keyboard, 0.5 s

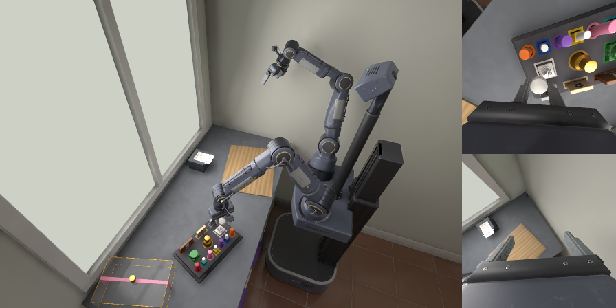R 228 657 1289, -30 88 36, 77 0 64, 105. L -41 1075 635, 0 100 0, -90 0 -43, 35. Base. Camera 1169, 0 70 72, 100 0 0

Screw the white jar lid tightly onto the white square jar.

L> a7 f14 s19 q1 x4
